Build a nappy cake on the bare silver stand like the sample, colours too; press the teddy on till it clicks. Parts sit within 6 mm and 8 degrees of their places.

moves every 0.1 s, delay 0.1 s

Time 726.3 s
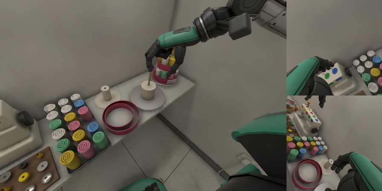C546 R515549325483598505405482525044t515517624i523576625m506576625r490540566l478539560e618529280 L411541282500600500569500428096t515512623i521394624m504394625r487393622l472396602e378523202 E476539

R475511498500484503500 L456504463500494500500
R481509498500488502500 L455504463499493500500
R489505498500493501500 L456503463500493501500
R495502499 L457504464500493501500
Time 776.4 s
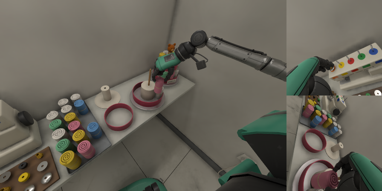C546 R526581356498598521401500490023t516520624i515573625m506543570r490541561l479540556e610537292 L376544253500600500581500442096t515512623i521394624m504394625r487393622l472396602e389535163 E476539

R499508499501500500500
R498517499502500501500
R499523500503500502500
R500522501503500502500
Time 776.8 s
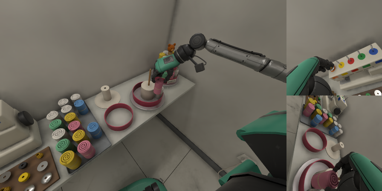C546 R526585355497598522401500490023t516520624i515573625m506543569r490541561l479540556e610538292 L376544253500600500581500442096t515512623i521394624m504394625r487393622l472396602e389535163 E476539

R501520500
R500519500
R500519500
R500519501
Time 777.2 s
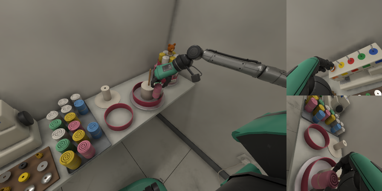C546 R526593356496597524401498490023t516520624i515573625m506543569r490541561l479540556e611539291 L376544253500600500581500442096t515512623i521394624m504394625r487393622l472396602e389535163 E476539

R500519501499500499500
R500518501
R499516501498500498500
R499513501497500498500e495501506
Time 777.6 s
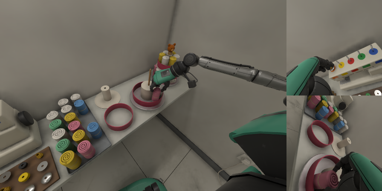C546 R526601356496597524401499490023t516520624i515573625m506543570r490541561l479540556e610541292 L376544253500600500581500442096t515512623i521394624m504394625r487393622l472396602e389535163 E476539

R499507501
hold
hold
hold
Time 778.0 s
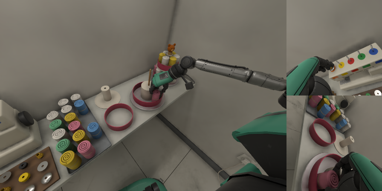C546 R525605356498598521401500490023t515520624i515573625m506543569r490541561l479540556e608541294 L376544253500600500581500442096t515512623i521394624m504394625r487393622l472396602e389535163 E476539

R501502500t500502500i500497500
Rt500501500i500499500
R500502500t500499500i500501500
Rt500498500i500501500
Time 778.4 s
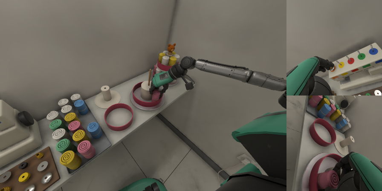C546 R525605356498598521401500490023t515520624i515573625m506543569r490541561l479540556e609542294 L376544253500600500581500442096t515512623i521394624m504394625r487393622l472396602e390535163 E476539

R500499500t500498500i500502500
R500495500t500497500i500503500
R500484500t500494500i500506500m500500501r500500501
R496476497t500498500i500502500m500500502r500500502l500500502
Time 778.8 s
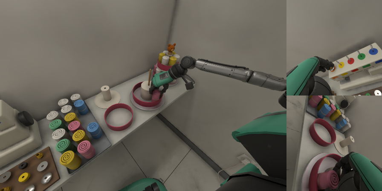C546 R525604356498598521401500490027t515517624i515576625m506543570r490541561l479540556e608541294 L375544253500600500581500442096t515512623i521394624m504394625r487393622l472396602e389535163 E476539

R482480486500501499500t500495500i500505500m500500503
R468491475m500500503r500500502
R458498468500501500500m500500503r500500502l500500501
R456500467500502500500
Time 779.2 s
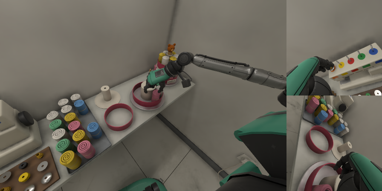C546 R517598350499598521400501491035t515512624i515581625m506543573r490541564l479540558e608541294 L375544253500600500581500442096t515512623i521394624m504394625r487393622l472396602e389535163 E476539

R456501466r500500502l500499501
R456501466500501500500
R456501466500501500500e478507519
R456501466499502500500l500500501
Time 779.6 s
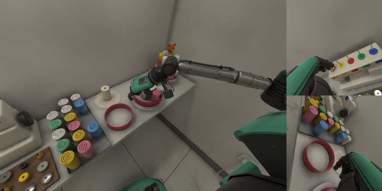C546 R498598336499598521400501493036t515511624i515582625m506543574r490540566l478539559e602544300 L375544253500600500581500442096t515512623i521394624m504394625r487393622l472396602e389535163 E476539

R456500467
R456501466500502501500
R457501466
R457501466500501500500
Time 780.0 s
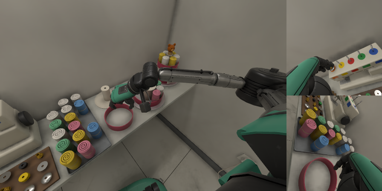C546 R480598322499598521400501495036t515511624i515582625m506543574r490541566l478539560e591548308 L376544253500600500581500442096t515512623i521394624m504394625r487393622l472396602e389535163 E476539

R456500467500501500500e454511517
R456501467500502500500e451510515
R456501467e450510511
R456501467500501501500e448511507
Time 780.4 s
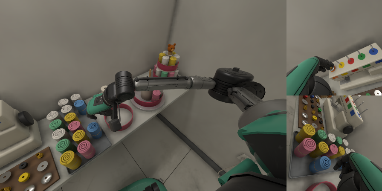C546 R462599309500598521400501497036t515511624i515582625m506543574r490541566l478539560e572553315 L376544253500600500581500442096t515512623i521394624m504394625r487393622l472396602e389535163 E476539

R456500467500501501500e446509503
R456500467500502500500
R456500467
R459501469
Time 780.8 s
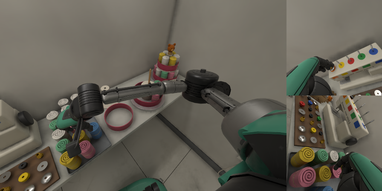C546 R444599295501598520400501499036t515511624i515582625m506543574r490541566l478539560e550557317 L376544253500600500581500442096t515512623i521394624m504394625r487393622l472396602e389535163 E476539

R467501474500501501500
R477500482
R488499491
hold
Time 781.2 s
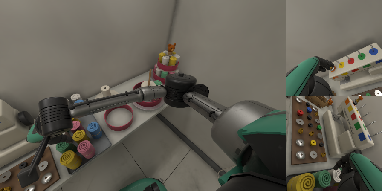C546 R432599286501598520400501500036t515511624i515582625m506543574r490541566l478539560e533559314 L376544253500600500581500442096t515512623i521394624m504394625r487393622l472396602e390535163 E476539

hold
hold
R501508500t500503500i500498500
R501516500t500504500i500496500m500500499r500500499l501500499
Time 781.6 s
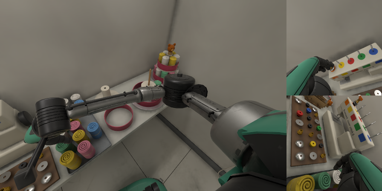C546 R431599285500598520400500500036t515511624i515582625m506543574r490541566l478539560e532559313 L376544253500600500581500442096t515512623i521394624m504394625r487393622l472396602e389535163 E476539

R501519500t500502500i500498500m499500500r499500500l501500500
R501516500t500503500i500497500m500500499r500500499l500500499
R500512500t500503500i500497500m500500498r500500498l500500498e501502499
R500507500t500504500i500495500m500500501r500500501l500500501
